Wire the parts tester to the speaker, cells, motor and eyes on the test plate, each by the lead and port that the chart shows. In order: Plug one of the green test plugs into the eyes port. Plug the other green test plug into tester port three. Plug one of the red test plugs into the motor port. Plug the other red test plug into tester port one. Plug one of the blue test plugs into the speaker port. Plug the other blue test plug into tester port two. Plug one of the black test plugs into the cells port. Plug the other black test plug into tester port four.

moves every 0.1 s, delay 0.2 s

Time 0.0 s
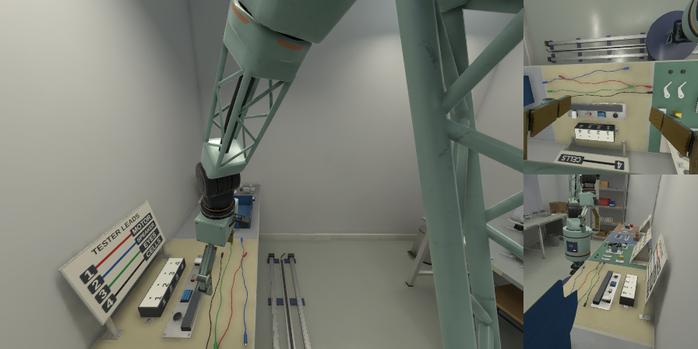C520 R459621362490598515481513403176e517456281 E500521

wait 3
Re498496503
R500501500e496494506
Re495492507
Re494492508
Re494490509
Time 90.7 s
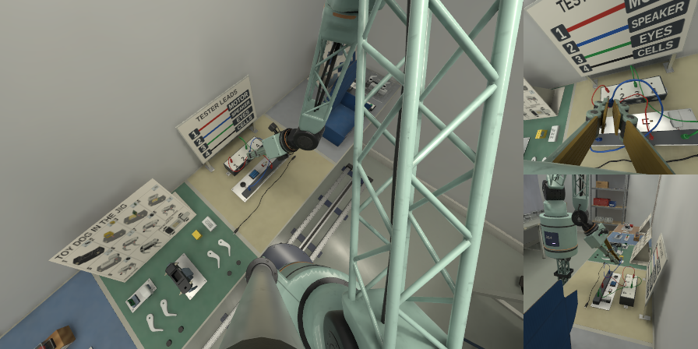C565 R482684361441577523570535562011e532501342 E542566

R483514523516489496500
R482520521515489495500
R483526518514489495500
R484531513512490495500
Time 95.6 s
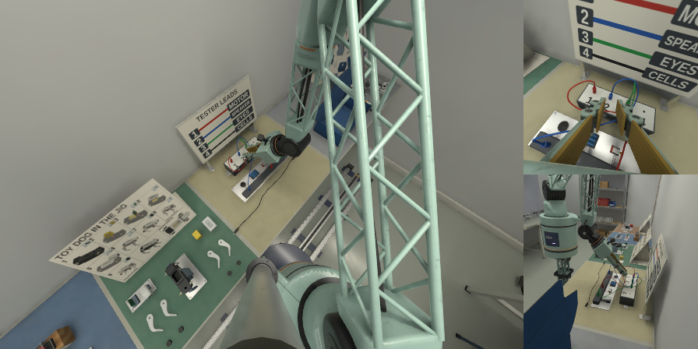C565 R480694369442575533548498588028e529513350 E542566

R517458500507500494500
R520473502510500490500
R522489504511500487500
R523500505510499484500
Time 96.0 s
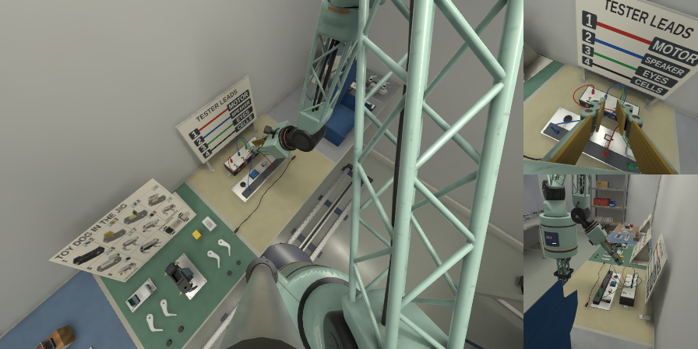C565 R489677368448576540547486587028e532495338 E542566

R523502504510499482500
R523503503509498481500
R523505503508498481500
R522506503507498480500
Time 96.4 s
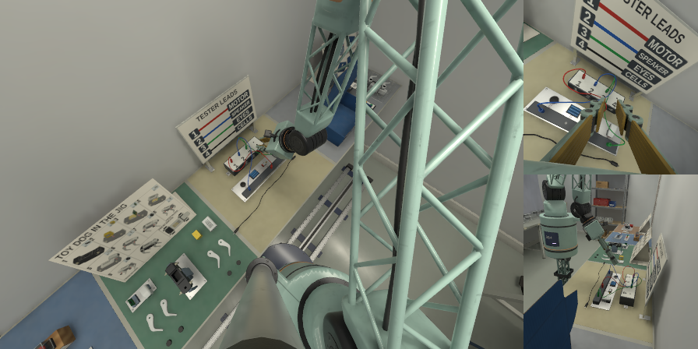C565 R499677370465579550538464585028e528492335 E542566

R521507503506498479500
R520508503505498479500
R520509503504497479500
R519511502503497479500
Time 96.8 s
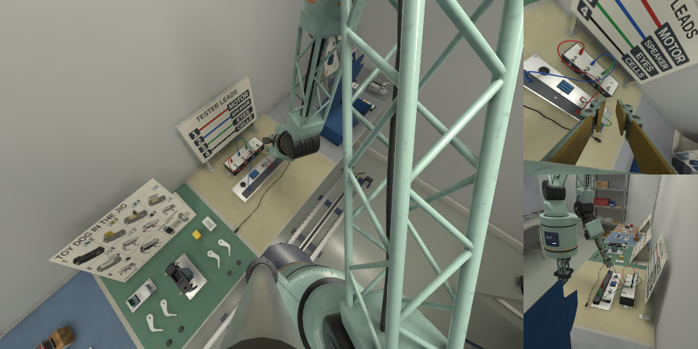C565 R508680371483582555522449583028e520493335 E542566

R517512502502497479500
R516513502501497478500
R515514502500497478500
R514516502499497479500
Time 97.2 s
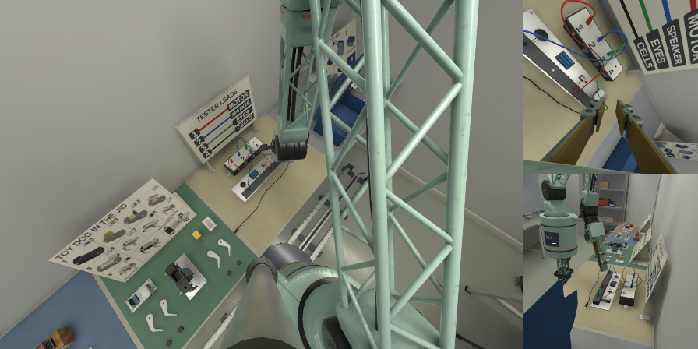C565 R515684372502582557501443582028e511497336 E542566

R513517502498497479522
R512518502497497479500
R510519501496497479500
R510519501496498479500
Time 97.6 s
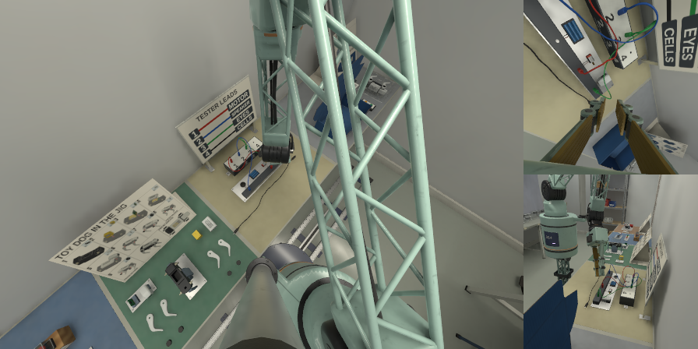C565 R521691372521581555480449584031e500505339 E542566

R510520501495498479500
R510521501493499479500
R511521502492499480500
R511522503492500481500
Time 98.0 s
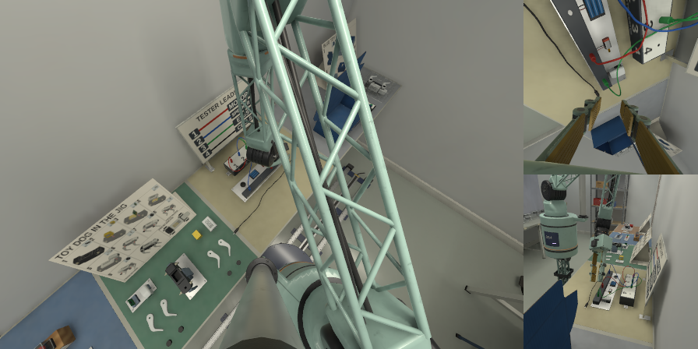C565 R526699373541577549464464586050e487517342 E542566

R512523503491502482500
R512524504491503485500
R511523504491504489500
R510520504494504493500
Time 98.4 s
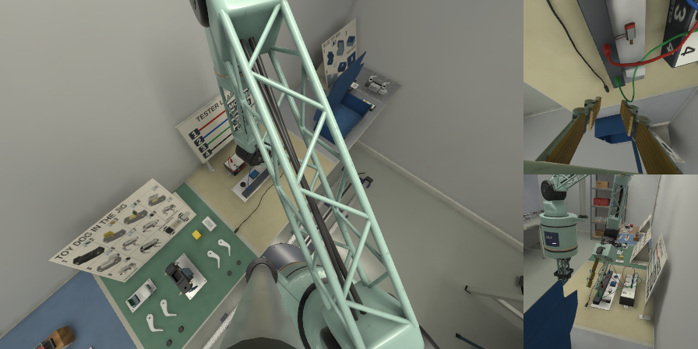C566 R531709374559571539459485590050e480531346 E542566

R507516503
R504508502499501499500
R502503501
hold
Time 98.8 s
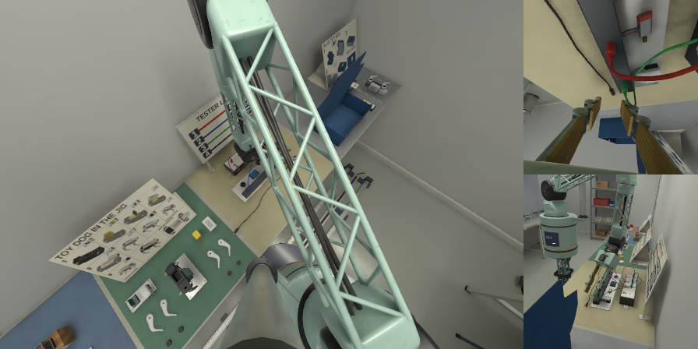C565 R535715375565569532462493592050e479539349 E542566

R500501499
hold
hold
hold
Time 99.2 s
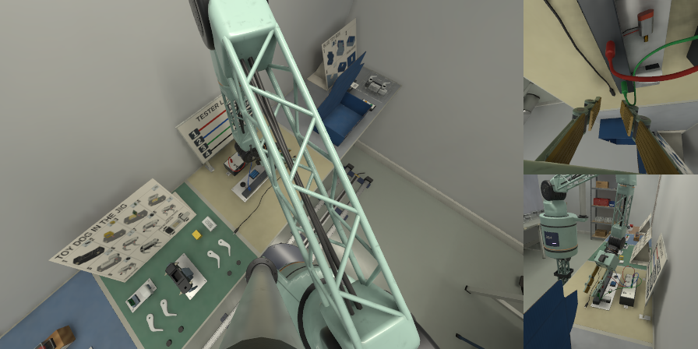C565 R535715375565569532462494592050e480539349 E542566

R506497505500497499480
R512493510500494498500
R513494509499490497500
R509496505499487495500
R506498502499485495500
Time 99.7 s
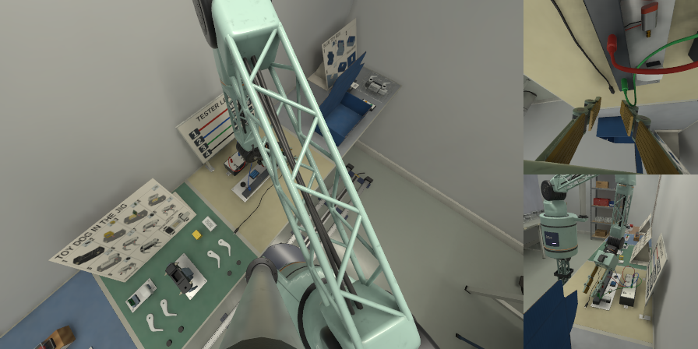C565 R538714378564568535457495590043e483538351 E542566

R506499502499484496500
R507500501498484497500
R507502500498484497500
R506504498499484498500
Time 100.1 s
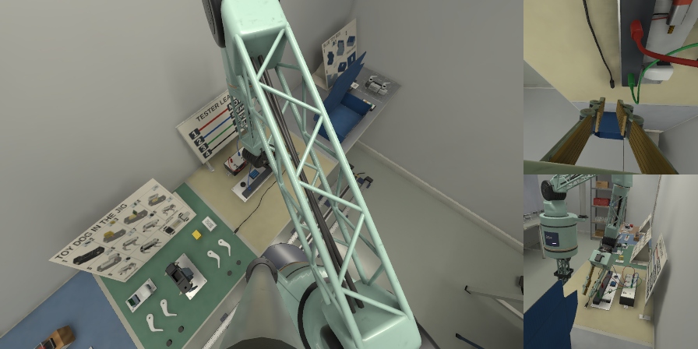C565 R541713379559566547438500578030e487540353 E542566

R505505497499484500500
R504507496499484502500
R504508497499484504500
R502510498500485506500
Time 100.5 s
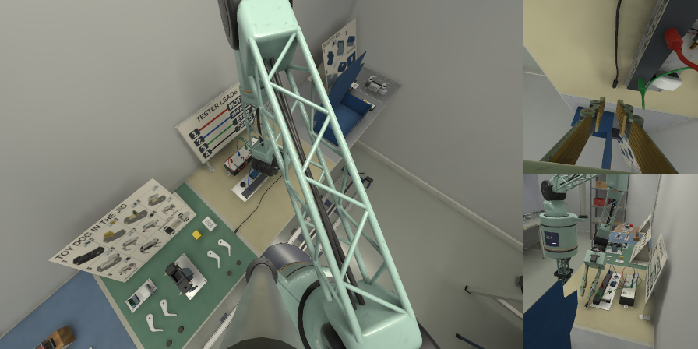C565 R543714378548566557422504562030e495544357 E542566

R501511499501486508500
R499517499501488507500
R499524499501492506500
R499524501501496504500
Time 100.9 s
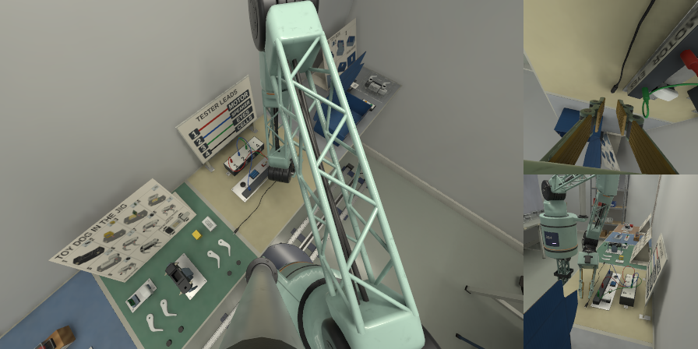C565 R544719377531569565411498545030e510551363 E542566

R500520501
R500511500500499501500
hold
R500502500499499501470
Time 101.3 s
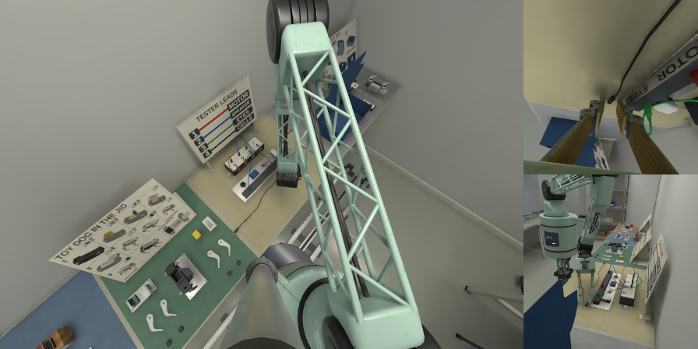C565 R543728377525570567409494541030e514560366 E542566

hold
hold
hold
hold
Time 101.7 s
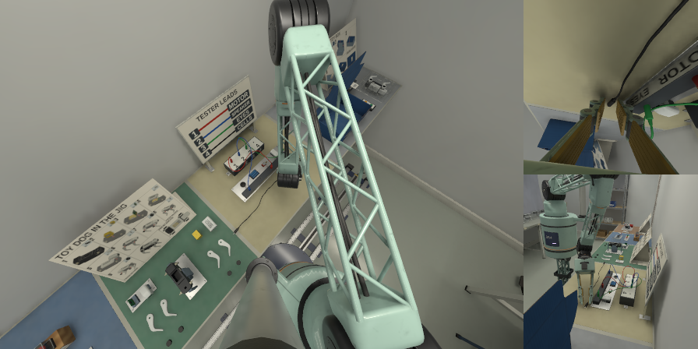C565 R543728377524571567408494540021e515560366 E542566

hold
hold
hold
R498488498
R496475496501501501500
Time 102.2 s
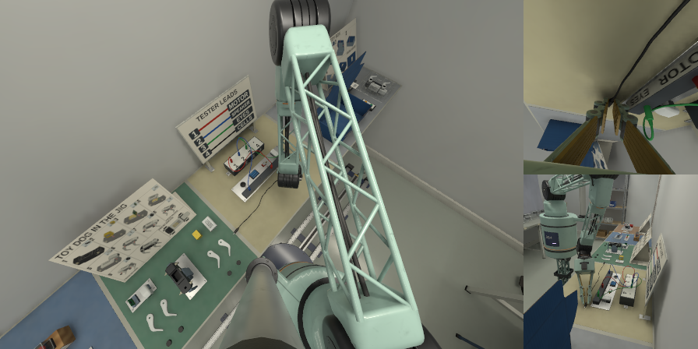C565 R543728377524571567408493540012e516560366 E542566

R494467496501502506500
R491468501502504511500
R491475502502505516500
R491480501502506518500
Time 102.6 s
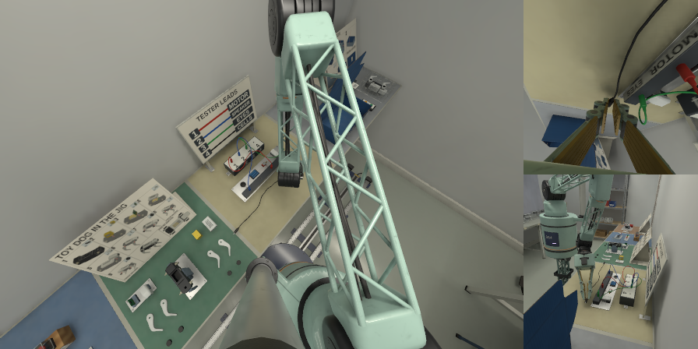C565 R541718376521571567410488542012e516547363 E542566

R493485499501506519500
R492487498500506519500
R491488496500506519500
R490490495499506519500
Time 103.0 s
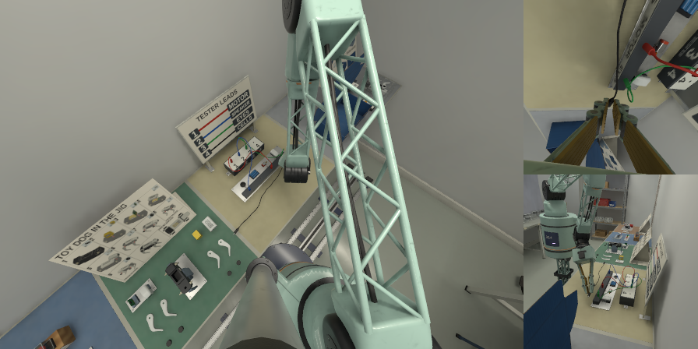C565 R537709376511573567421465550012e525536360 E542566

R489491495498505519500
R490492494497505519500
R489494492497505519500
R488495491496505519500
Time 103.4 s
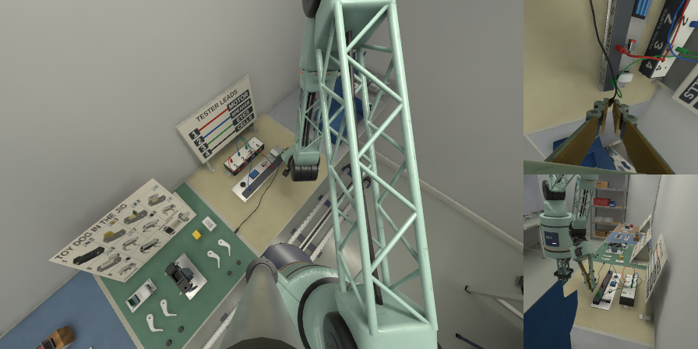C565 R533705374498575566437448558012e533530359 E542566

R487495490495506519500
R487496489494506519500
R486497488494505519500
R485498488494504519500
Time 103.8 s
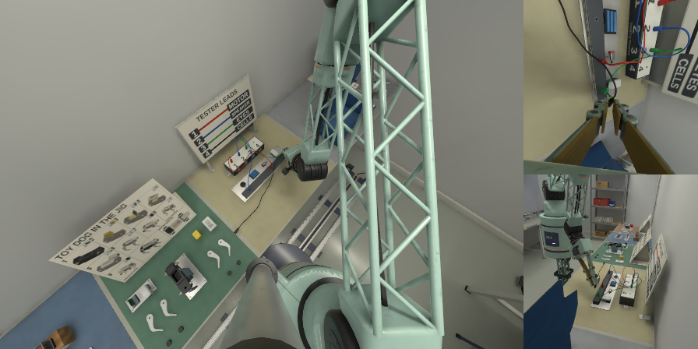C565 R527703370485576563459437566012e540527357 E542566

R485499487493504519500
R484500486492504519500
R484501485491505518500
R484501485490504517500
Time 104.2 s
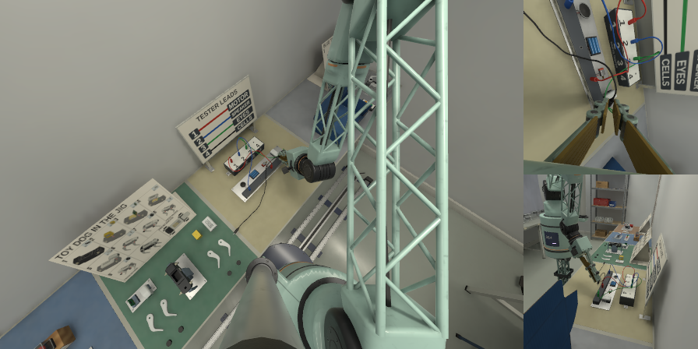C565 R521702365471576558481436574012e548527357 E542566

R483502484489503517500
R482503483488503517500
R481505482488503517500
R481507481487503516500
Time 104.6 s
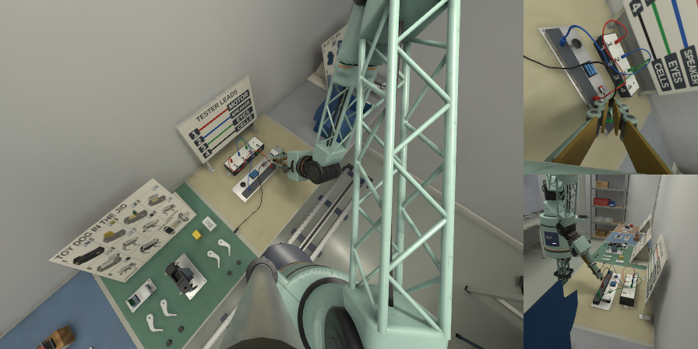C565 R514702358458575551502445583012e554529358 E542566

R481510481487503515500
R482512481487502514500
R483515482487501512500
R485516483488500510500
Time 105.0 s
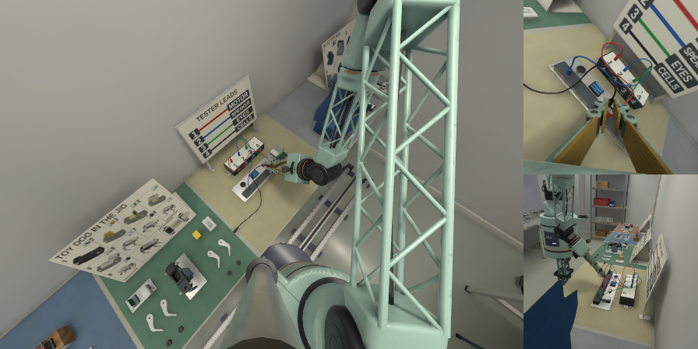C565 R505705350445573541517462591012e557535360 E542566

R488516487492499507500
R492513492495499504500
R496508496
hold
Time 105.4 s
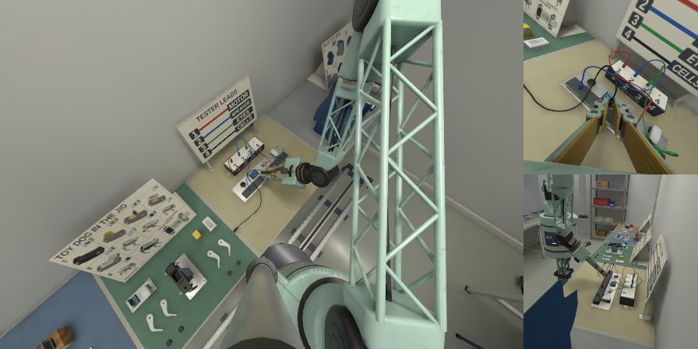C565 R499711344436570531522478595012e559544363 E542566

hold
R500500500
hold
hold
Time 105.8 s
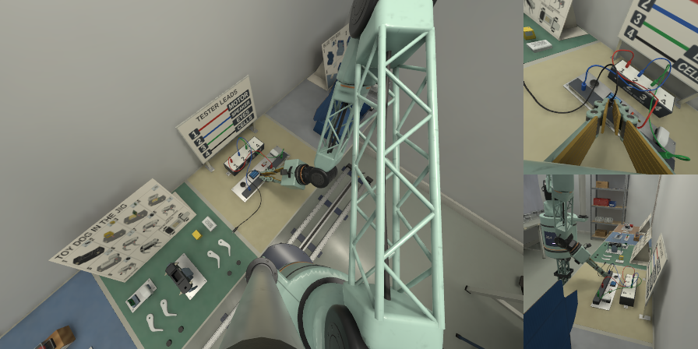C565 R499713343435570530521479595012e559544363 E542566

hold
hold
R500505501496500501500
R500510501494500501500
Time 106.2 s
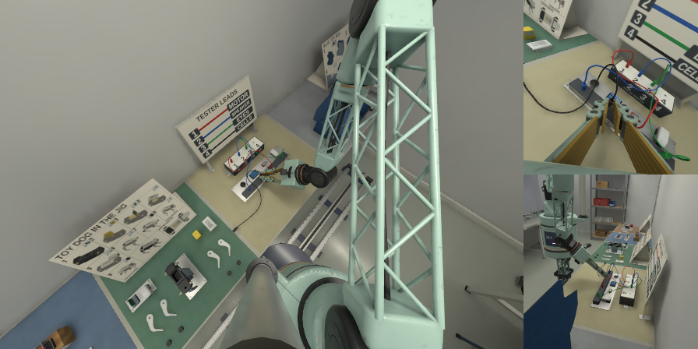C565 R499713343435570530521479595012e559544363 E542566

R500511501495500501500
R500508500
R500507500
R500507500
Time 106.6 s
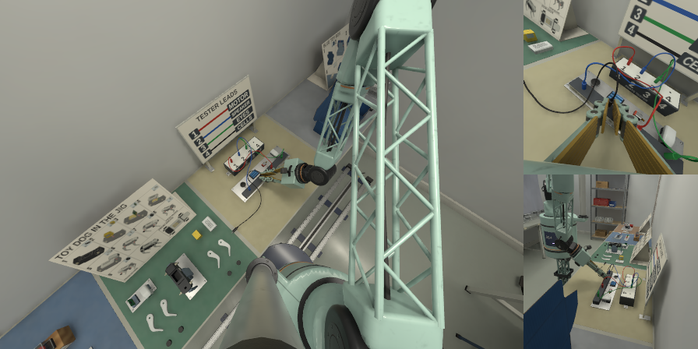C565 R499716344434571526522485596012e559547364 E542566

R500506500
hold
hold
hold
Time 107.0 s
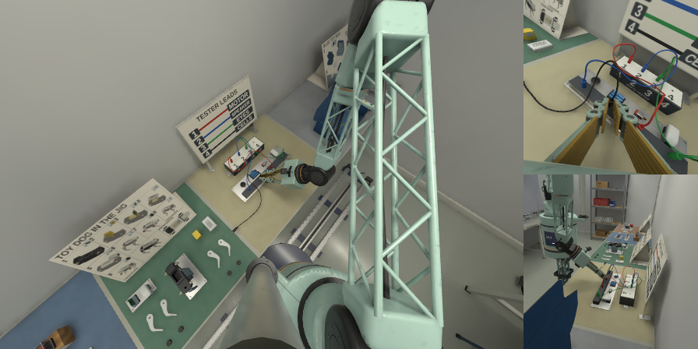C565 R499718344434570526522485596012e560549364 E542566

R500505500
R500508500
R500509500
R499508500
hold
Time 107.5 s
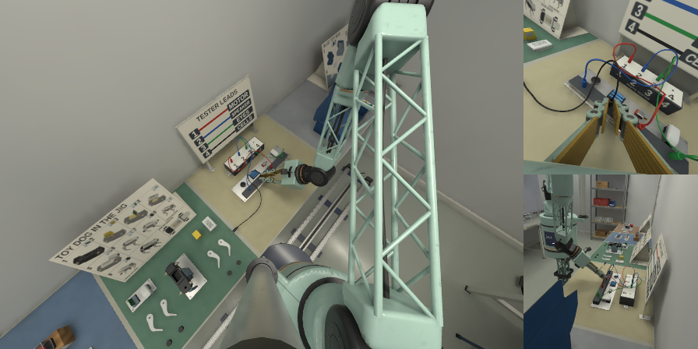C565 R499719344434570526522485596012e561551365 E542566

hold
R499502501
R499499501
hold
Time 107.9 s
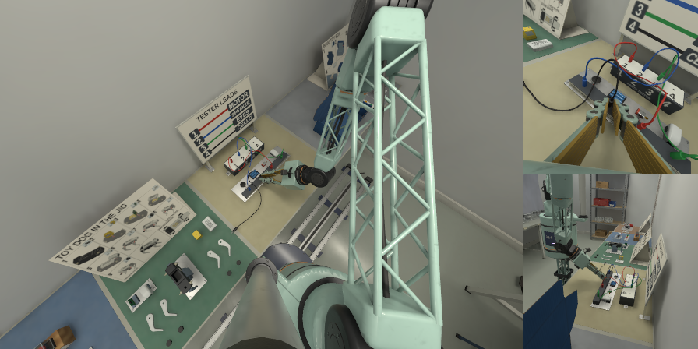C565 R499720344433570526522485596012e561551365 E542566

hold
hold
R500501501
R500502501500500500516
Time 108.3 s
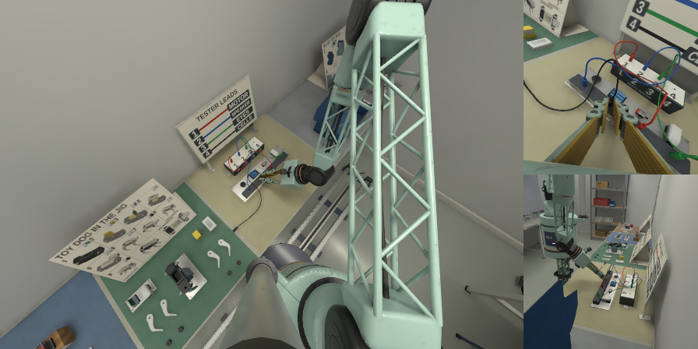C565 R499719343435571525522486597012e559549364 E542566

hold
hold
R500501501
hold
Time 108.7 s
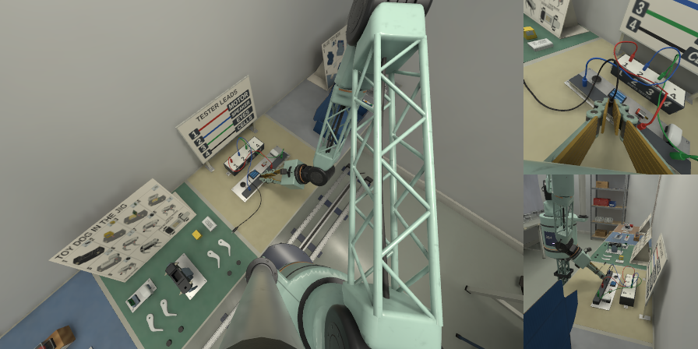C565 R499719344434571525521486597012e560549365 E542566

hold
hold
hold
hold
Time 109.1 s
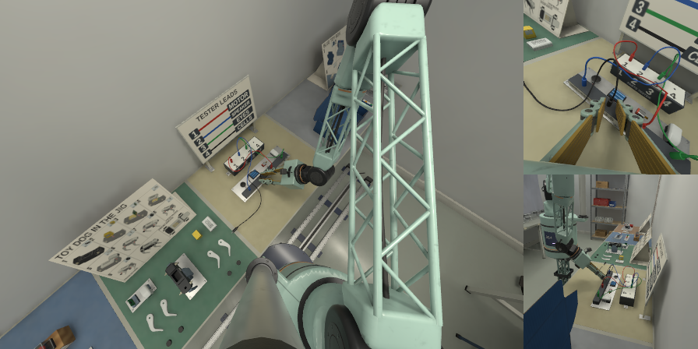C565 R499720344434571525522486597028e559549365 E542566

R510488496
R521476490
R522467481497503502500
R513469477493505503500
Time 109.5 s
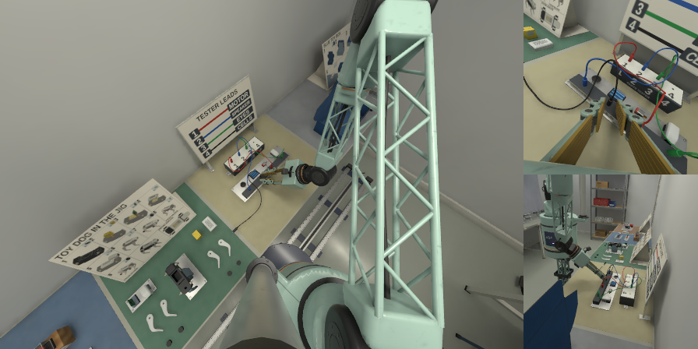C565 R503715342435571526522485596028e565544362 E542566

R502478478489507504500
R495487482485508506500
R491494486483509506500
R491495488483509506500
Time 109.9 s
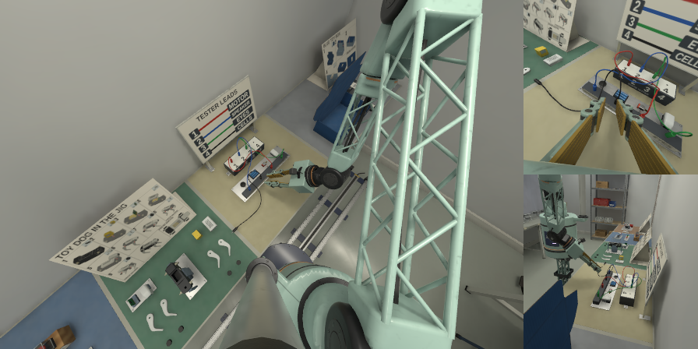C565 R505705333434571523533500594028e570536358 E542566

R491495488483510505500
R491496489483510505500
R490496488483509505500
R491496487484509504500
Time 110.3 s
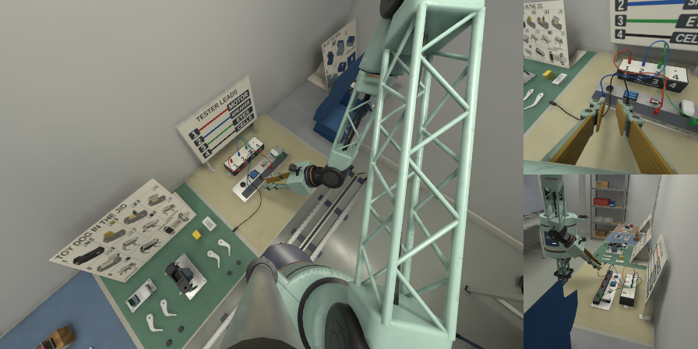C566 R502703328431571516546526585028e568533358 E542566

R491497488483509503500
R491497488483509503500
R491497488483509502500
R491498487483509502500
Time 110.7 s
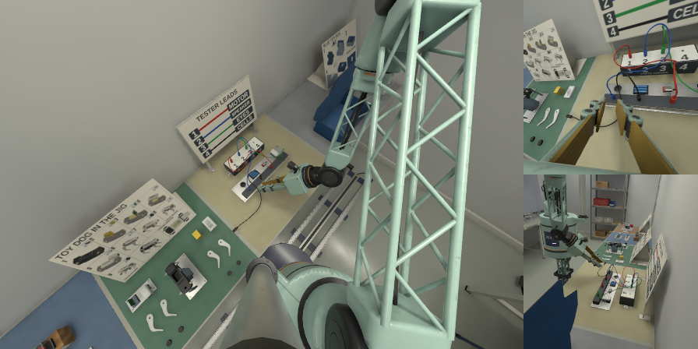C565 R498701323429570508555547569028e564532358 E542566

R490499487483509502500
R491499487483508501500
R491499487482508500500
R490500487482508500500
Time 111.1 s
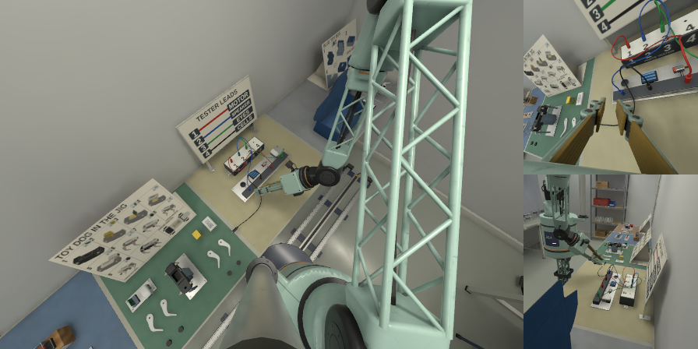C565 R493701317428570501562563546028e559531358 E542566

R490501487483508499500
R491501486483508499500
R490501486482508498500
R491502487482508497500
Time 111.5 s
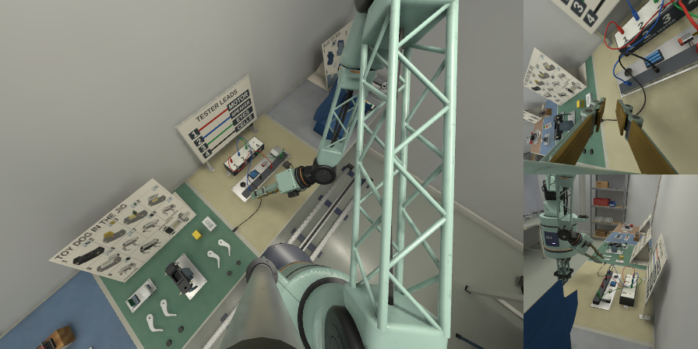C565 R490701312429569492567571520028e553531359 E542566

R490502487483508497500
R490502486483508496500
R490503487483508495500
R490504487483508495500
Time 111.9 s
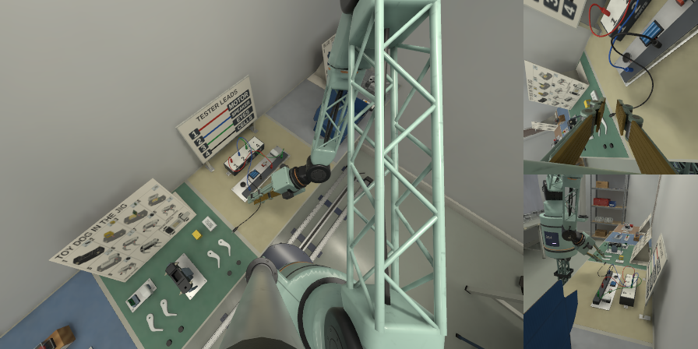C565 R485702306430569483571570493028e545532359 E542566

R491504487483508495500
R491504486483507494522
R490505486483507493500
R490506486484507492500
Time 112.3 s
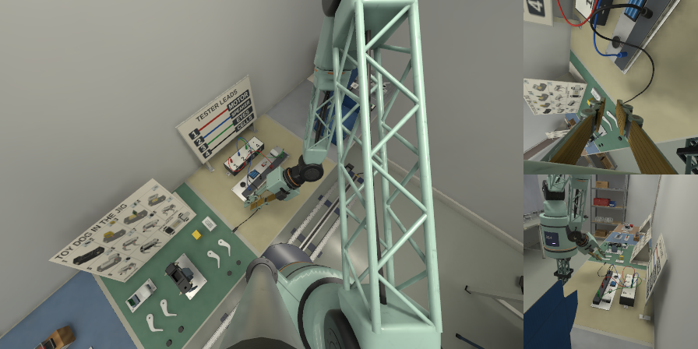C566 R481703300433569474574559468028e537533360 E542566

R490506487484507491500
R490506487485508491500
R491507487485508490500
R491508488485507490500
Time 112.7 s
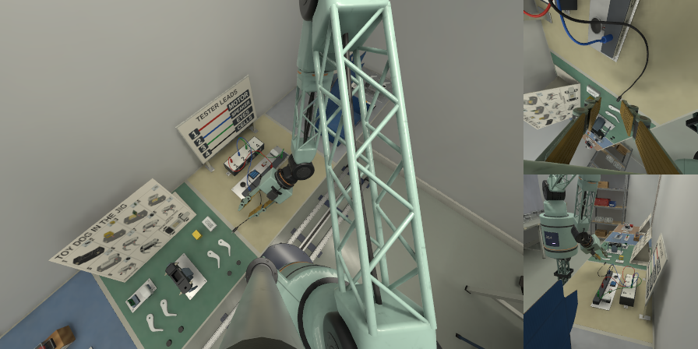C565 R477706294438570464575540447050e526534360 E542566

R490509489486507489500
R491511489487507489500
R491512488489506489500
R491513490491505491500
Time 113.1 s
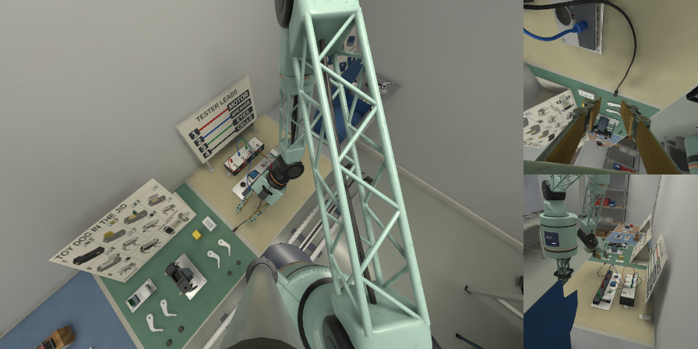C565 R473710290444570456572515433050e514537359 E542566

R492513491493503494500
R495512493496500496500
R497508497
R498503498500500499500
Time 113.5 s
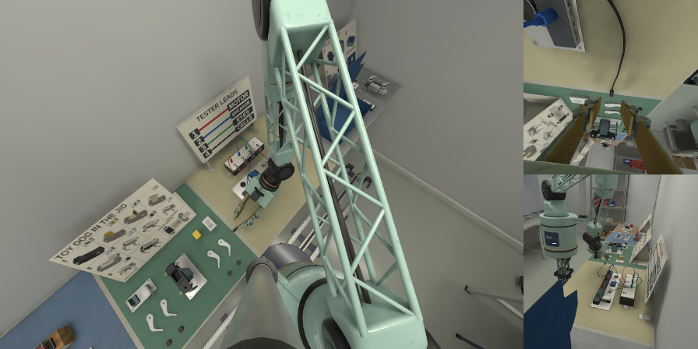C566 R469715285449570450570500429050e504542359 E542566

hold
R500500500
hold
hold
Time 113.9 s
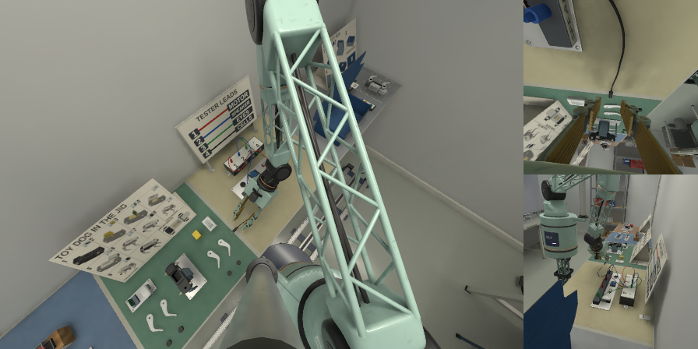C565 R469716285450571450570499429050e503543359 E542566

R494507494500499501478
R487515488
R485522487500499500500
R488523489
R493520493
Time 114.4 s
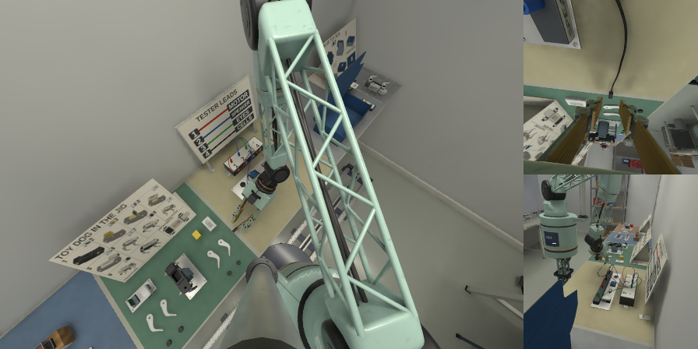C566 R466720282450570449571500430030e497550359 E542566

R497516497
R500508500
hold
hold
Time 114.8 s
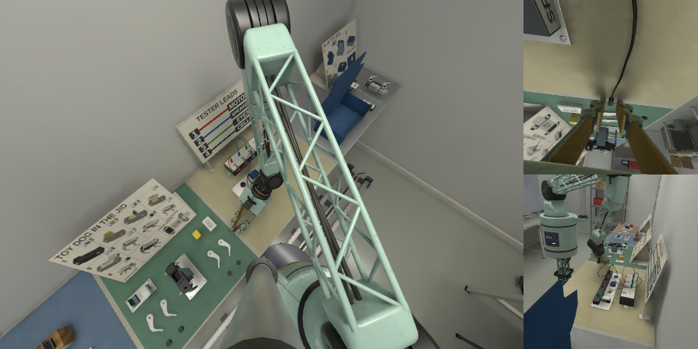C565 R463728280450570449571500430028e493558360 E542566

R500501500500500500490
R500501500500500500490
R500501500500500500490
R500501500501500500490
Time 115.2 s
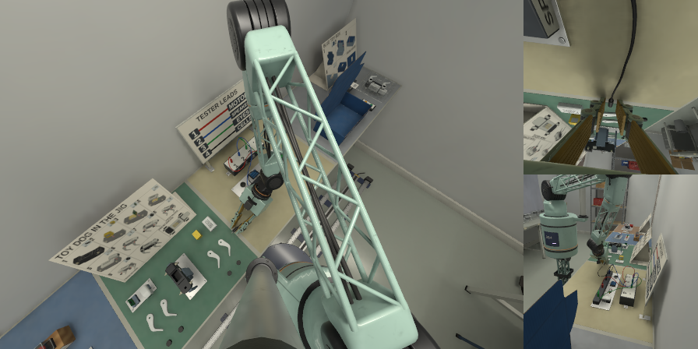C565 R463728280450570449571500430028e493558361 E542566

R499501500500500500482
hold
hold
hold
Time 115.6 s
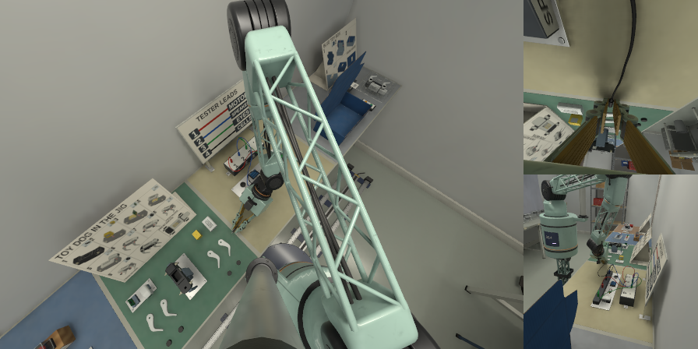C565 R463728280450570449572500430012e493558361 E542566

hold
hold
R501488502
R503474505501500500500
R505460509504500502500
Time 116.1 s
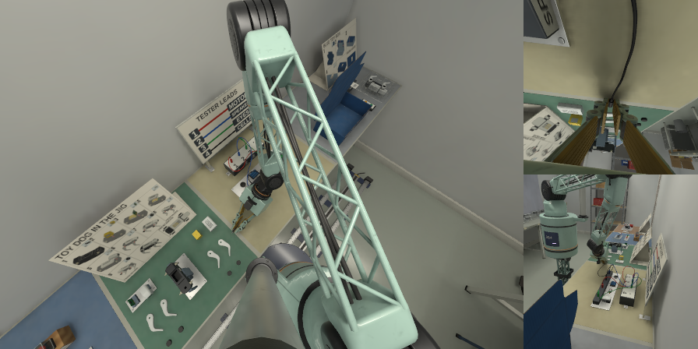C565 R463728280450570449572500430011e494556360 E542566

R506454514507500504500
R508455520510499507500
R508460523513497509500
R507467527515495510500
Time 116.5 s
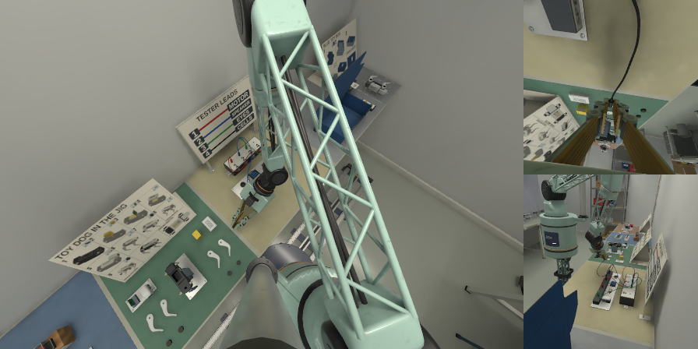C565 R465711285448573456571509430011e502534355 E542566

R507472529516495509500
R507476531517495508500
R508479533517496507500
R508482533517496505500
